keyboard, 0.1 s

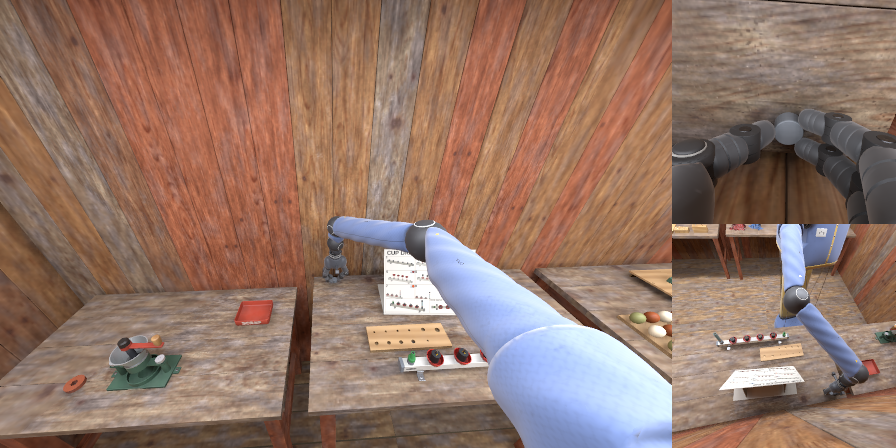R -4 849 898, 0 98 17, -100 1 -5, 20, tips 0 -20 177, 15 23 178, -15 22 178. Base. Camera 883, 0 50 87, 100 0 0

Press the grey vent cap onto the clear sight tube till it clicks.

> d15 r6 s20 x15
